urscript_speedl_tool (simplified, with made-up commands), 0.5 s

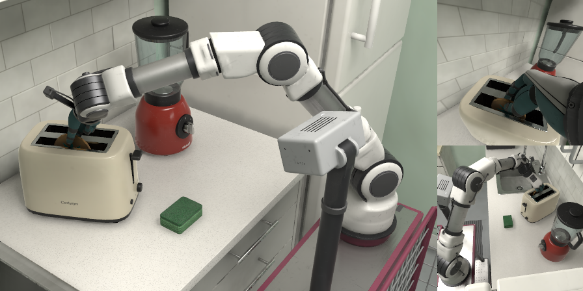R -324 723 1145, -44 90 7, 15 0 99, 1, tips 15 39 124, 24 57 125, 6 55 125, -10 40 62. Camera 1841, 1 54 84, 100 -2 0

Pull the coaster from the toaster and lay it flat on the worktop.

speedl(in_tool([0.014, -0.001, -0.027, 0.00, 0.00, 0.00]), a=5)
rq_move(255)
set_thumb([0.000, 0.000, 0.000])
set_index([0.000, 0.000, 0.000])
set_middle([0.000, 0.000, 0.000])
set_ring([0.000, 0.002, -0.008])
